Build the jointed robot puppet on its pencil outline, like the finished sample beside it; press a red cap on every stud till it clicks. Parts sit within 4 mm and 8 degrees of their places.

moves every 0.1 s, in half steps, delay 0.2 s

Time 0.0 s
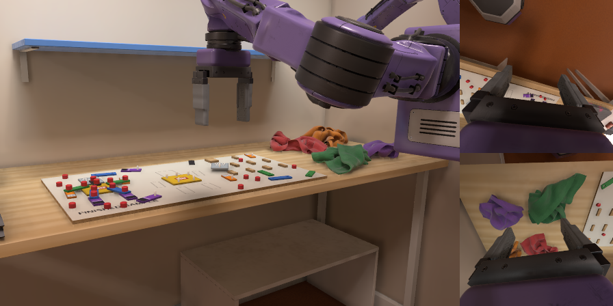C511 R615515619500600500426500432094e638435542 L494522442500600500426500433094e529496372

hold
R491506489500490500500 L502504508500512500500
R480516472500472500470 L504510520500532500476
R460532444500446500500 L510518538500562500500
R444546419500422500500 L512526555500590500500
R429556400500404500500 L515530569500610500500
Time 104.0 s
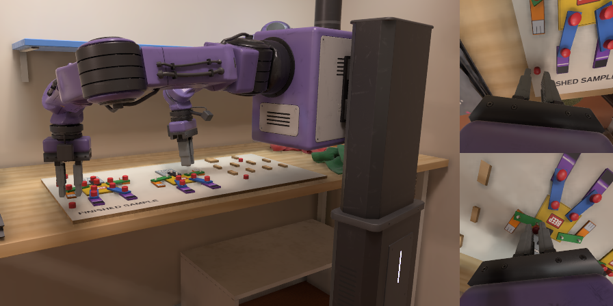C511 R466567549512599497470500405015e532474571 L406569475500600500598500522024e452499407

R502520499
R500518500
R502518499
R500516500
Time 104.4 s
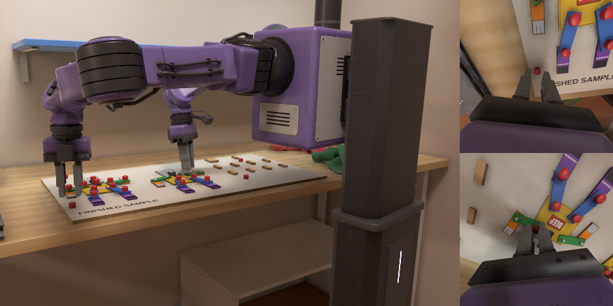C511 R467570549512599497470500405015e532476572 L406569476500600500598500522024e452499407

R500514500
hold
hold
hold
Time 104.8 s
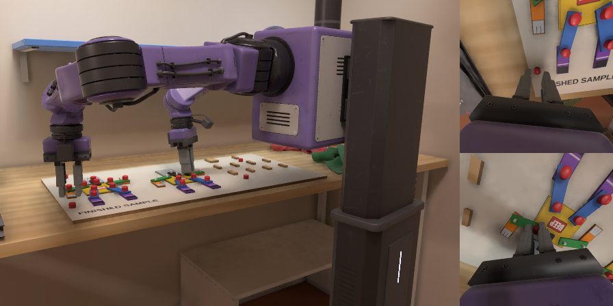C511 R467573549512599496470500405015e531478572 L406569475500600500598500522024e452499407

R500502500500500500510 L501516502
L504530503
L503536501
L503532501
R501490502 L502520499
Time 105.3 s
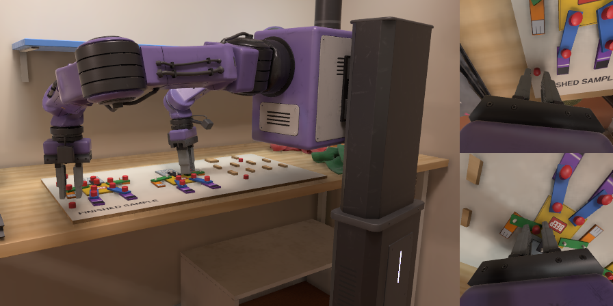C511 R467573549512599496470500405025e531478571 L407571476500600500598500522024e452499407

R503480501 L502512499
R504464500
R511454499 L500502500500502500476
R530460497501496502500
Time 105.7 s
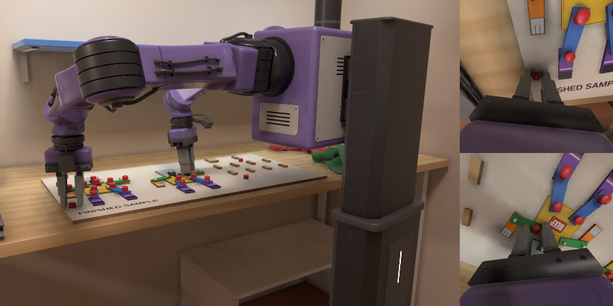C511 R467572549512599497470500405025e531477572 L407576476500600500598500522024e451499408

R553472496500492504500
R590488494501484506500e552438540 L503498501500500500500
R619496492500480509500e566430546
R638498490501476511500e574428544
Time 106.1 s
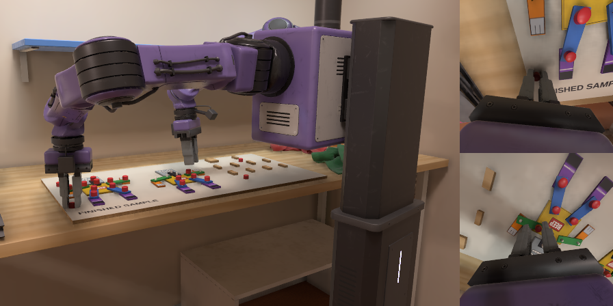C511 R471566549510599497471500404025e535470573 L407576476500600500598500521015e451499408

R645500489501476511500e577428533 L500498500
R637502488501476511500e570438523 L500490500
R624506489502478508500e561450515 L500480500
R597510490501484506500 L502464504
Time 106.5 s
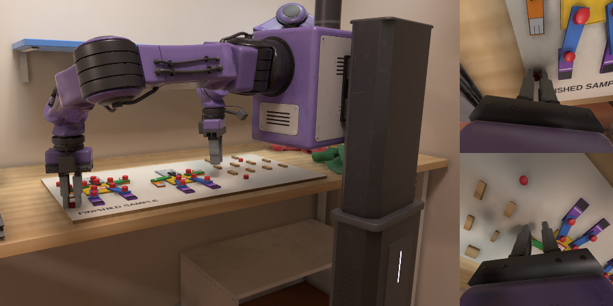C511 R491565547504600499483500401025e546458580 L407576476500600500598500521015e451499408

R570512494500488504500 L505452509
R539516497 L514452522
R518518499 L527458540
R504516500 L547474570
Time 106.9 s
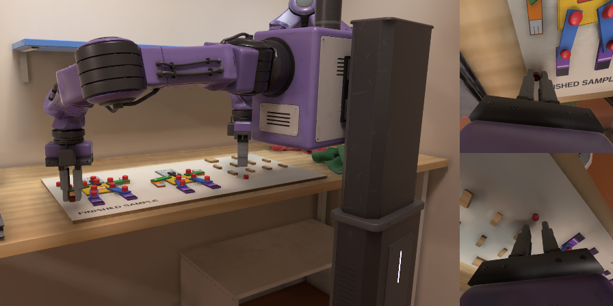C511 R508567546499600500494500400025e554451582 L407571476500600500598500521015e452499407

R501510502 L564486592
L577494611
L582496617
Re500498500 L583498618e447488582
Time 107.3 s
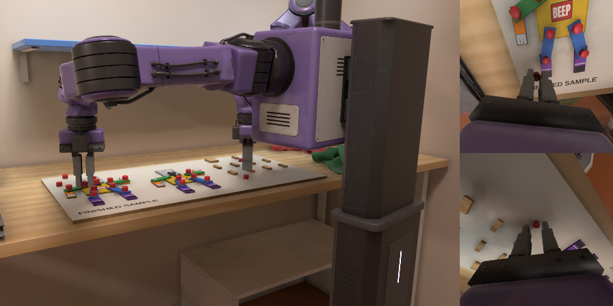C511 R511569545499600500495500400025e554451582 L413566485500600500598500521015e449498410

L582500617
L585502617
L582500617
L577498611
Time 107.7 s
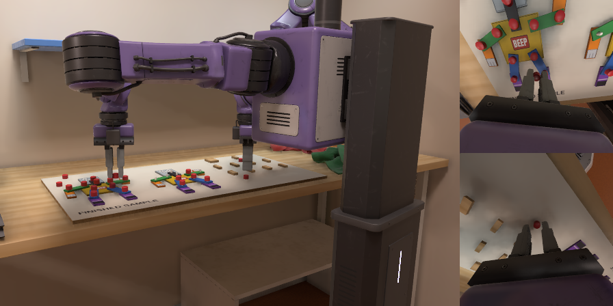C511 R511569546499600500495500400025e554451581 L427565505499600499598501521015e440496424

L571500600
L557500578
L540500556
L522506531
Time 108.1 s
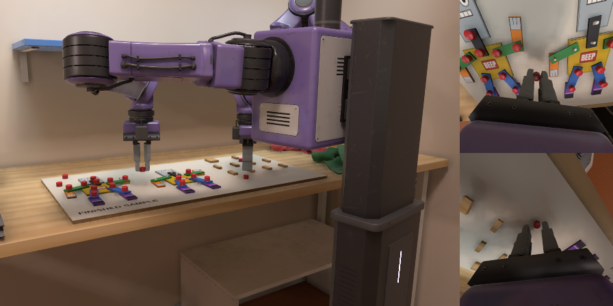C511 R511569546499600500495500400025e554451581 L440565523500600499598500521015e433494441

L509512513
L502512504
L500508500
L500504500
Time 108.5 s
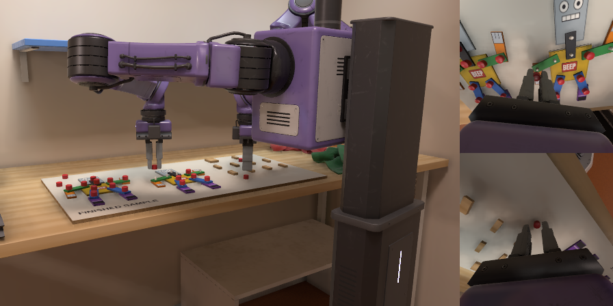C511 R511569546499600500495500400025e554451581 L445566531500600500598500521015e432494449

hold
hold
hold
L503502501
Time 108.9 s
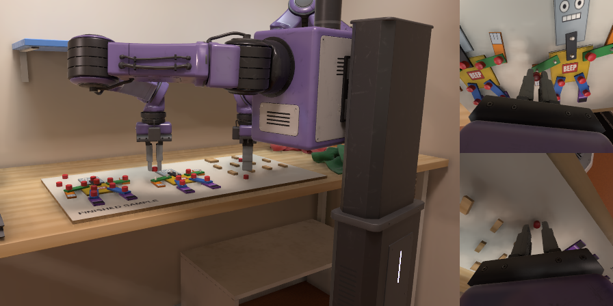C511 R511569546499600500495500400025e554451581 L445567531500600500598500521015e432495450

L504504503
L504510503
L503514501
L500518500
L500518500
L500518500
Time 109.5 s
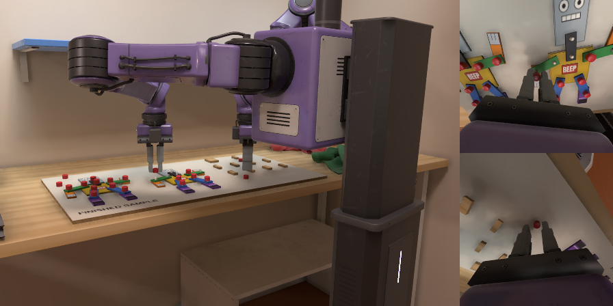C511 R511569546499600500495500400025e554451581 L445569531500600500598500521015e432495450

L500516500e501514502
L502516499
L500512500
L500510500
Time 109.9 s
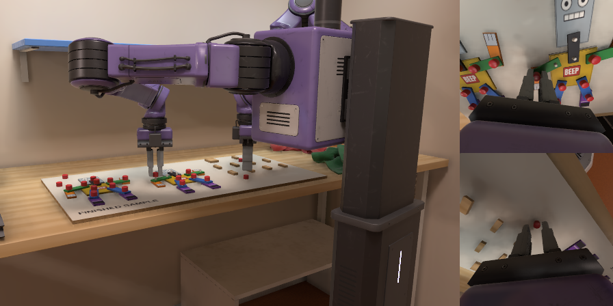C511 R511569546499600500495500400025e554451581 L445572531500600500598500521015e432497451

hold
hold
R497516499 L500502500500500500510
R496530500 L500502500500500500509
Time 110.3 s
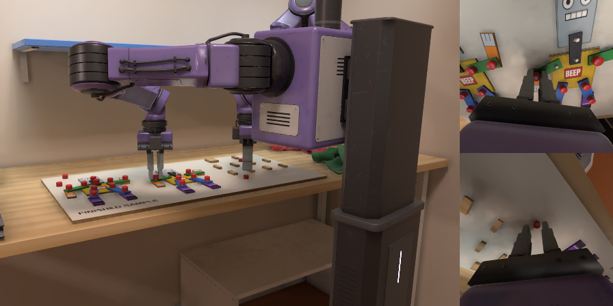C511 R511569546499600500495500400025e554451581 L445573531500600500598500521015e432498451

R496538500
R497532499 L500498500
R500522500 L502490499
L500480500
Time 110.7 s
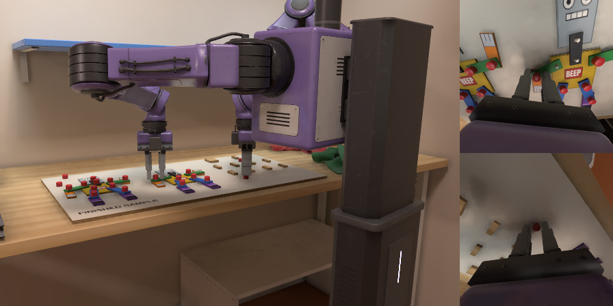C511 R510574546499600500495500400025e551453581 L445574531500600500598500521025e432498451

R500504500500500500500 L497464499
R500502500500500500475 L489454497
L467458493
L440472490
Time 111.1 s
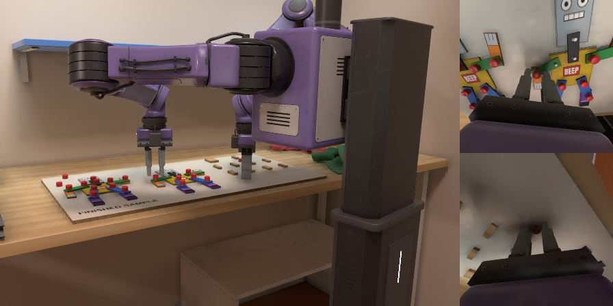C511 R510576546499600500495500400025e549455580 L445570531500600500598500521024e432497450

L399488482
L364496477
L343500472
R500498500 L336500472
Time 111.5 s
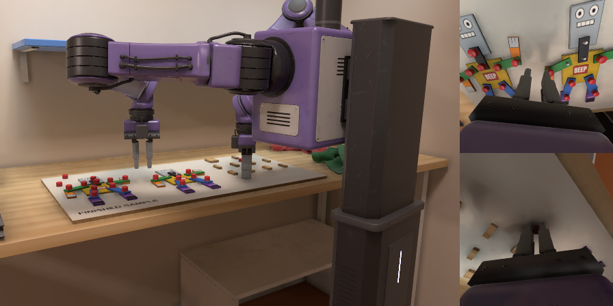C511 R510576546499600500495500400015e549455580 L434565529500600500598500521024e432495447

R500490500e507500508 L333500471
R500480500 L334500473
R496464500 L344502474
R491452500 L359506477
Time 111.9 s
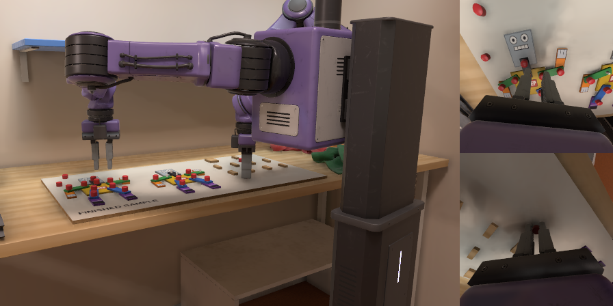C511 R510575546499600500495500400015e549455580 L407565524501600500598499521024e432494445

R475452500 L391510480
R456460499 L423512485
R423474501 L458516494
R395484501e459540495 L480518497
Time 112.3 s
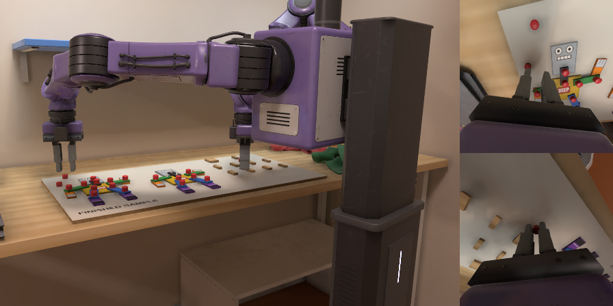C511 R508568546499600500495500400015e553452581 L385566520501600500598499521024e432494452

R376494502e444554490 L494516501
R368498502500500500500e438560484 L498510501
R366500501e435564474 Le500510500
R368500500
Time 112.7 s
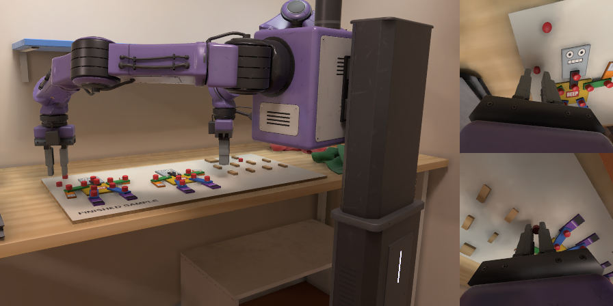C511 R491565546500600500495500400015e548457581 L381569519500600500598500521024e431496455

R375500500
R386500501
R411500501
R436500501
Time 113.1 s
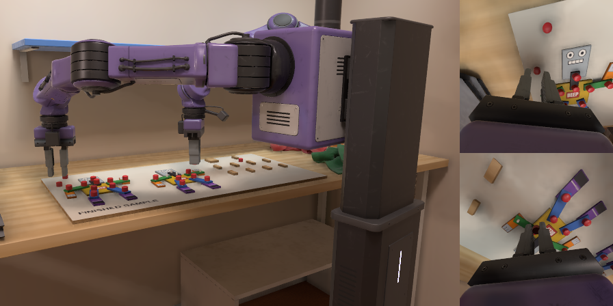C511 R469565546501600500495500400015e537468576 L381569520500600500598500521024e431497454

R463506500
R482512501
hold
R499508503
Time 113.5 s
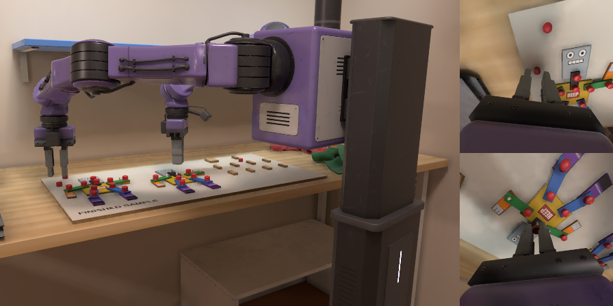C511 R459566546500600500495500400015e531475570 L381569520500600500598500521024e431497454

hold
hold
hold
R499508498
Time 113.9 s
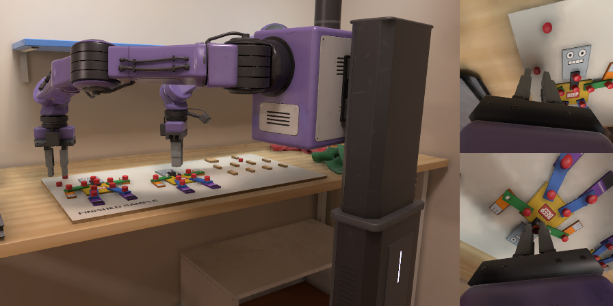C511 R459567546500600500495500400015e531476570 L381569520500600500598500521024e431497454

R499516498
R499522498
R499522498
R500520500e499520507
R500516500e499522510
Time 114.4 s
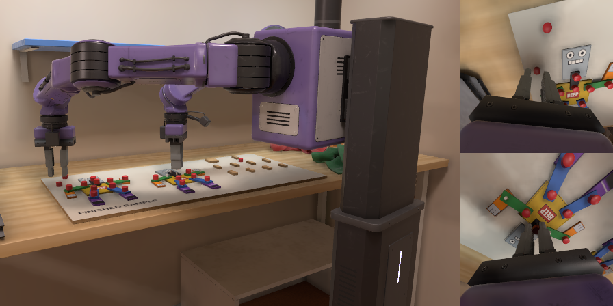C511 R459570546500600500495500400015e530477570 L381569520500600500598500521024e431497454

R500514500e503522514
R500512500e500518509
R500510500e501514506
hold
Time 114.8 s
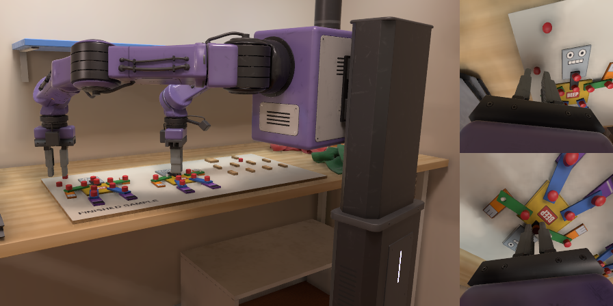C511 R458572546500600500495500400015e530481571 L381569520500600500598500521024e431497454

hold
hold
hold
R501502502500500500510 L501516502
R501502502500500500509 L503530501
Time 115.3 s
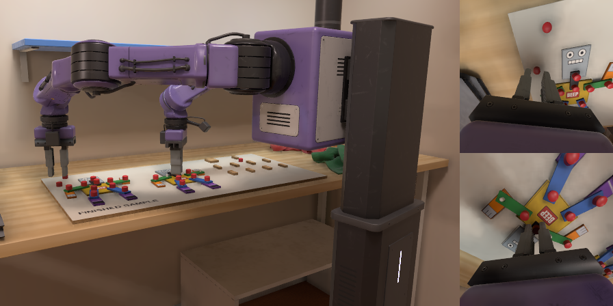C511 R458573546500600500495500400015e530482571 L381569519500600500598500521024e431497454

R500502500 L503538501
R500498500 L502532499500498500500
R502490499 L502520499
R503480501 L502510499
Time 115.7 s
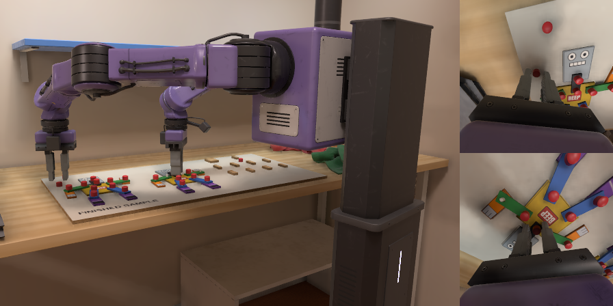C511 R458573546500600500495500400024e530482571 L382573520500600500598500521024e431498455

R504464503
R508454510 L500502500500500500476
R522460524
R538474545 L500500500
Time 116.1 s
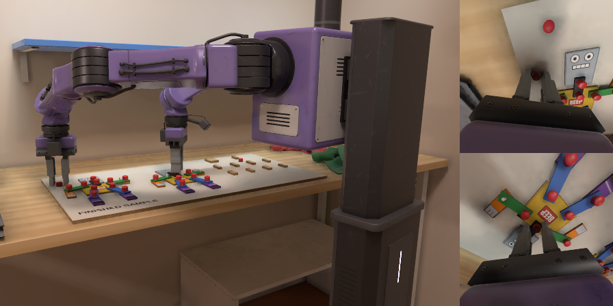C511 R459571546500600500495500400024e531480572 L382576520500600500598500522024e431500455

R565488576e554466569
R585496601e572466586
R600498619e589468595
R607500624e598472590 L501498502
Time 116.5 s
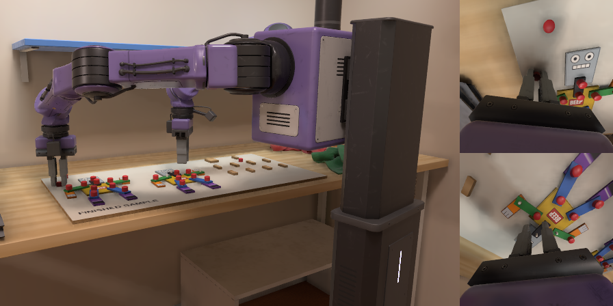C511 R464565552500600500495500400024e536474578 L382576519500600500598500522015e431500455

R608500626e604476582 L501490502
R609500623e607484574 L502480499
R609500623e612490566 L504464500
R609502623e612496559 L512452500
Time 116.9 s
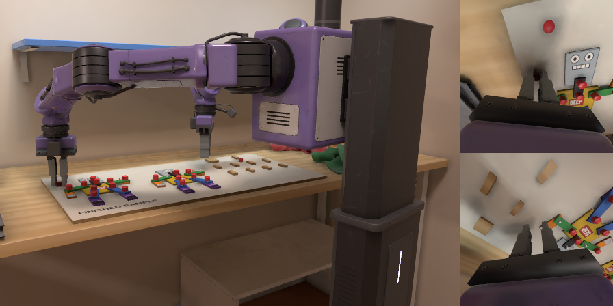C511 R480565572499600500495500400024e551469593 L382576520500600500598500522015e431499455

R601504618e607502549 L529450507500502500500
R593508606e596508538 L552456515500506500500
R572510581e572510527 L587472525500510500500
R551514559 L619486533499514498500
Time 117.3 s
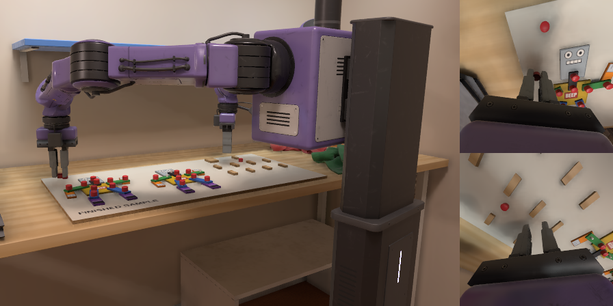C511 R498565592499600500495500400024e570468603 L383569520500600500598500522015e431496453

R527516533 L640494539499516498500
R513518516 L649500539499516498500
R503514505 L652500540499516498500
R500510500 L653500541502516499500
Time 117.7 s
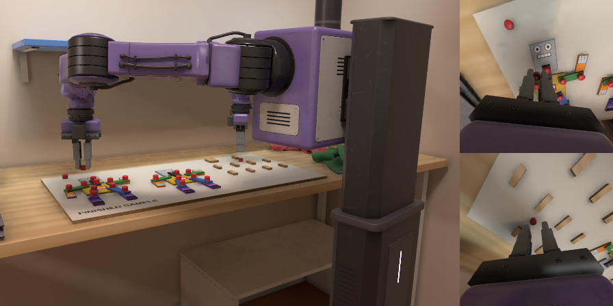C511 R508567604500600500495500400024e580470607 L400565525499600500599501515015e432494449

R500504500 L653500541502516499500
L651500542502516499500
L645500539499516498500e496506543
L629500536499514498500
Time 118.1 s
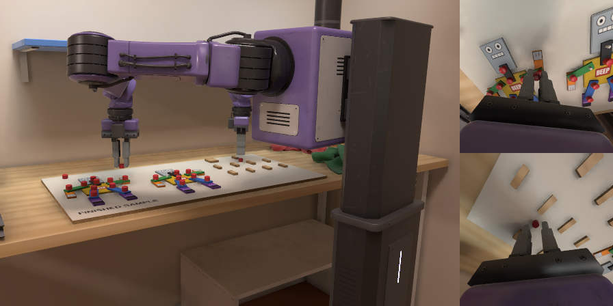C511 R508569604500600500495500400024e579470607 L425565532499600500600501506015e432494450

L601500526499510498500
L571502518501508497500
L542506509
L519512506
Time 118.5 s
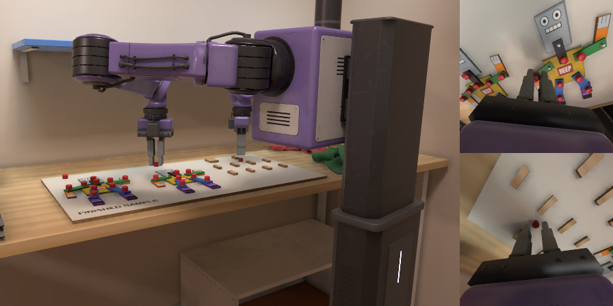C511 R508569604500600500495500400024e579470607 L447565538499600500600501498015e431494457

L505512502
hold
L500504500
L500502500
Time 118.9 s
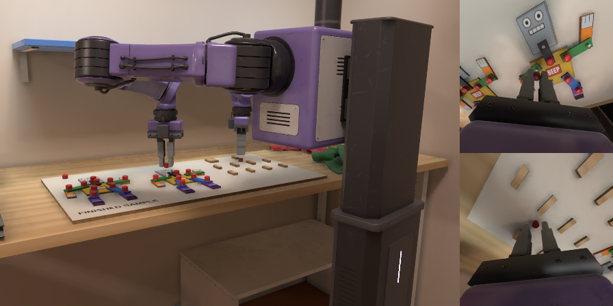C511 R508569604500600500495500400024e579470607 L452567539500600500600500495015e431495459

hold
hold
L500508500
L502516499498500501500
L502522499
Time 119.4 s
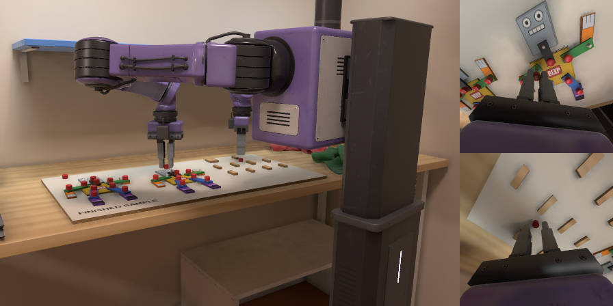C511 R508569604500600500495500400024e579470607 L452567539500600500600500496015e431495459

L502522499
L500520500
L500516500
L500514500
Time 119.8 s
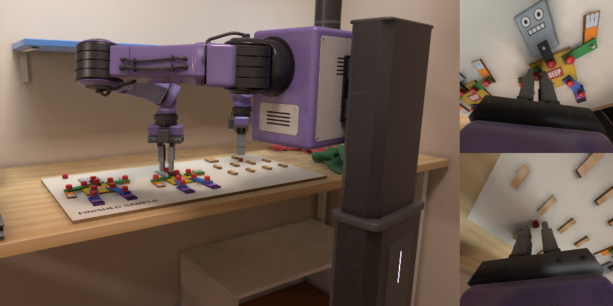C511 R508569604500600500495500400024e580470607 L452570539500600499600500496015e431496460

L500512500
hold
hold
hold
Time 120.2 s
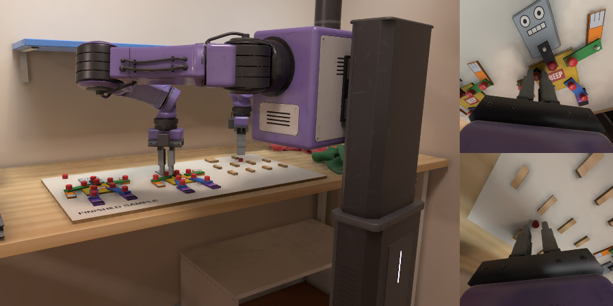C511 R508569604500600500495500400024e580470607 L452573539500600499600500496015e431497461

R498516501 L502504499500500500510
R499530503 L502504499500500500509
R499538503 L500502500
R501532502 L500498500
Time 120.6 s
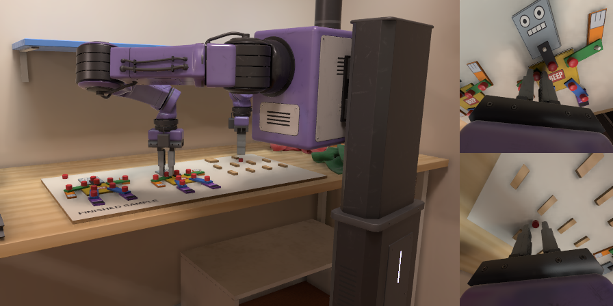C511 R508570604500600500495500400024e579470607 L452573539500600500600500496025e431497461

R501522502 L500490500
L500480500
L496464500
R500502500500500500476 L488452500
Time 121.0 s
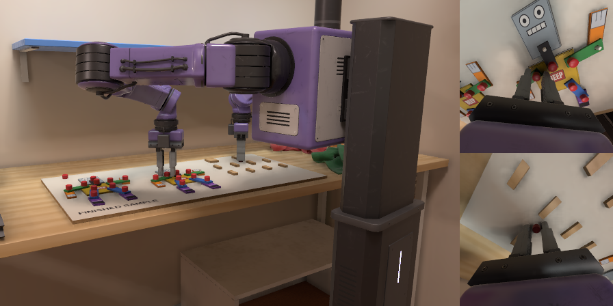C511 R508575605500600500495500400024e577473608 L452573539500600499600500496024e431497461

L469458501503500501500
R500500500 L441474501
L402488501504500500500
L371496502506500499500
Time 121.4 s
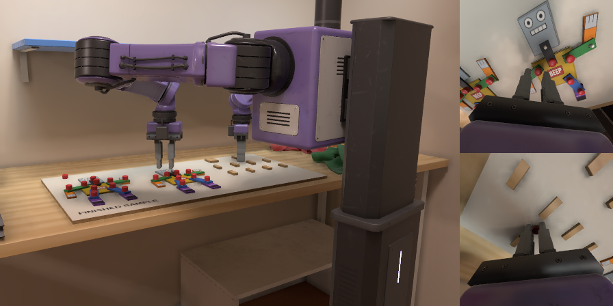C511 R508576605500600500495500400015e577473608 L450567539500600500600500495024e431495459

L351500502506500499500
R499498498 L342500503507500501500
R500490500 L339500502507500501500
R500480500e510498501 L339498502508500502500e499512514
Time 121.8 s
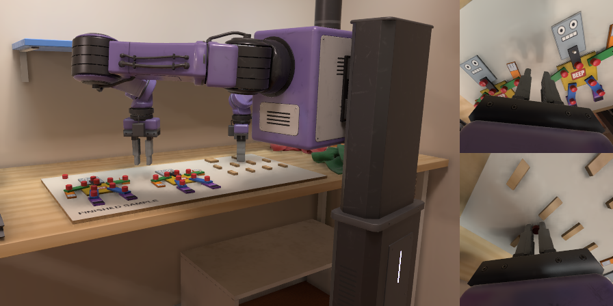C511 R508576605500600500495500400015e577473608 L432565540500600503600500495024e431494456

R498464496 L339500502508500502500
R494452489 L342500503507500501500
R485452476 L351502502507500501500
R472458458 L367506503507500501500
